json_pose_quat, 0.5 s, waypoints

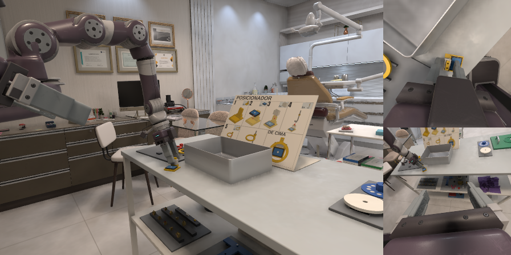R 336 -64 291, 40 77 -50, 87 -48 -4, 94. L 348 493 38, 33 -9 -94, -26 -97 0, 33. Base. Camera 597 -381 320, -19 97 -17, 98 18 -4
{"right": {"position": [0.336, -0.064, 0.291], "rotation": [0.267, -0.751, -0.431, -0.423], "gripper": 0.094}, "left": {"position": [0.348, 0.493, 0.038], "rotation": [0.022, 0.976, -0.128, 0.174], "gripper": 0.033}, "base": [0.000, 0.000, 0.000]}

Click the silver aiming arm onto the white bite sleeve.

{"right": {"rotation": [0.267, -0.750, -0.432, -0.424]}, "left": {"position": [0.343, 0.504, 0.093], "rotation": [-0.015, 0.981, -0.108, 0.159]}}
